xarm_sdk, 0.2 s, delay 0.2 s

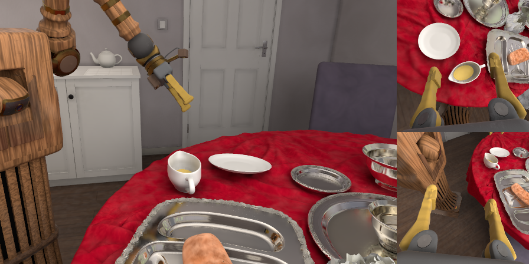R 358 -270 359, -16 80 -58, 98 6 -20, 100. L 469 329 230, 69 10 -71, 54 -72 42, 100. Camera 936 -365 438, -49 81 -33, 85 53 3
right.set_servo_cartesian([357.8, -270.4, 358.6, -161.3, -52.4, 78.4])
right.set_gripper_position(850)
left.set_servo_cartesian([469.0, 329.1, 230.3, 149.3, -33.7, 55.3])
left.set_gripper_position(848)

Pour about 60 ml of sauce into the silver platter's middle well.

right.set_servo_cartesian([357.9, -269.9, 358.7, -161.3, -52.4, 78.3])
left.set_servo_cartesian([502.2, 289.7, 202.0, 153.3, -24.4, 72.2])
left.set_gripper_position(712)
